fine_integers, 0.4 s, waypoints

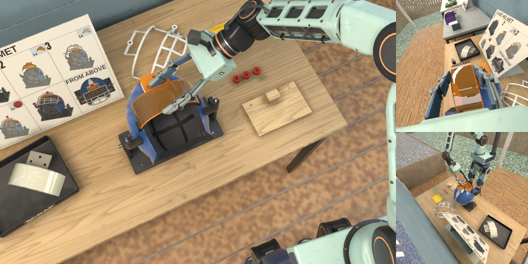R 520 328 1047, -13 81 -57, 99 15 -1, 66. Base. Camera 115 367 1976, 30 -9 -95, -29 -96 0
52028,32831,104663,-14987,-17355,-7683,6570,0,0,0

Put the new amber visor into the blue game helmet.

51993,32840,103339,-14927,-17327,-7763,5653,6,-17,-1
